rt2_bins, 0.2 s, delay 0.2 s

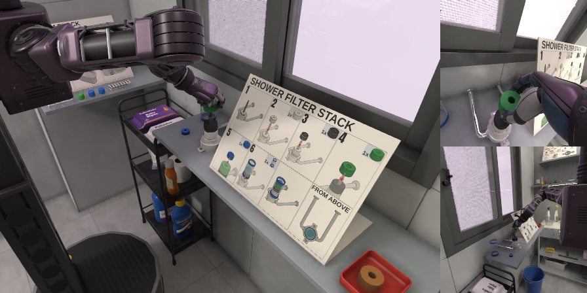R 460 -213 158, 35 23 -91, 63 -77 5, 37, tips 13 13 105, 20 63 105, 5 63 105, -8 34 48, -18 34 43. Base. Camera -23 -885 587, 50 65 -58, 79 -61 -1

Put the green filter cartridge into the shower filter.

0 128 128 118 128 128 128 183 128 128 128 128 128 128 128 128 128 128 128 128 128 128 128 128 128 128
